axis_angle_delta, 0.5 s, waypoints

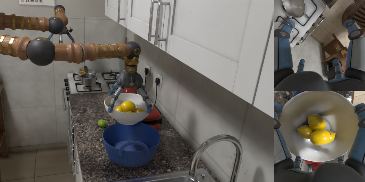R 870 -359 272, 0 0 -100, -54 84 0, 195, tips 0 -132 162, 131 0 166, 0 132 165, -131 0 165. L 578 666 344, 0 0 -100, 0 -100 0, 195, tips 0 110 179, 110 0 179, 0 -110 179, -110 0 179. Camera 512 -1567 831, 29 89 -36, 96 -29 7

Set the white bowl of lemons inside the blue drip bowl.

right position: 0.8 -4.4 -2.2; rotation: -0.83 -0.55 -0.14 0.6; thumb: 0.0 3.0 1.2; index: -4.7 0.1 1.5; middle: 0.0 -5.0 1.7; ring: 4.9 0.1 1.6
left position: 0.0 0.0 0.0
